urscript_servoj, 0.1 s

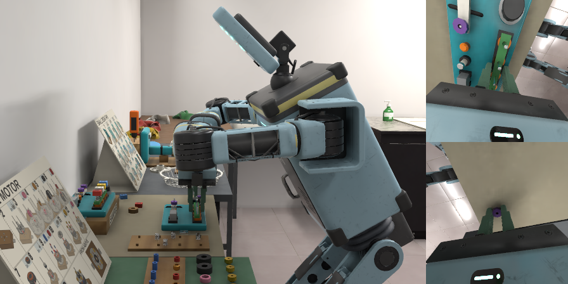R joints 115 59 -102 136 76 -81 -9, 354 -233 815, 1 0 -100, 100 -4 1, 18. L joints 116 17 -95 116 84 -86 8, 377 14 846, 1 0 -100, -100 2 -1, 24. Torso joints 372. Base. Camera 446 1525 1297, -8 -98 -16, -100 7 2
servoj([2.0045, 1.0311, -1.7886, 2.3798, 1.3250, -1.4057, -0.1583]) # right
rq_move(214) # right
servoj([2.0197, 0.2963, -1.6601, 2.0254, 1.4605, -1.5034, 0.1402]) # left
rq_move(199) # left
set_torso([0.372])
set_base([0.000, 0.000, 0.0000])

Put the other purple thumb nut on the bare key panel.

servoj([2.0178, 1.0344, -1.7774, 2.3868, 1.3454, -1.4173, -0.1586]) # right
rq_move(255) # right
servoj([2.0285, 0.2971, -1.6498, 2.0288, 1.4735, -1.5113, 0.1413]) # left
